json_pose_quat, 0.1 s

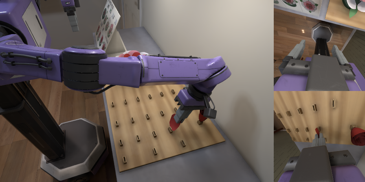R 572 -451 89, -29 1 -96, 95 -4 -29, 4. L 270 107 258, 0 0 -100, 0 -100 0, 94. Base. Camera 332 -716 557, 21 68 -71, 95 -30 -1
{"right": {"position": [0.572, -0.451, 0.089], "rotation": [0.106, -0.713, -0.686, 0.105], "gripper": 0.004}, "left": {"position": [0.270, 0.107, 0.258], "rotation": [0.000, -1.000, 0.000, 0.000], "gripper": 0.094}, "base": [0.000, 0.000, 0.000]}

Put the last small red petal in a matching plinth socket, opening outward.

{"right": {"position": [0.572, -0.451, 0.091], "rotation": [0.105, -0.713, -0.686, 0.103]}, "left": {"position": [0.270, 0.107, 0.257]}}
